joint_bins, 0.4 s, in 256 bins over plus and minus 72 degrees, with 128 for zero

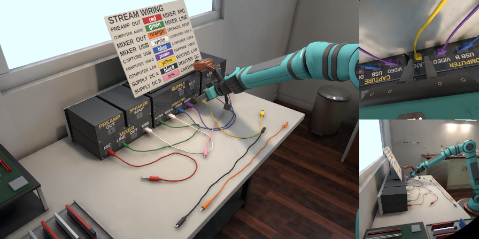R joints 21 15 106 61 19 -73, 885 -241 47, 77 2 -63, -2 100 1, 27. Camera 201 656 677, 56 -62 -56, -74 -67 0

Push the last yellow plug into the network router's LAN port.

128 120 130 83 126 182 65
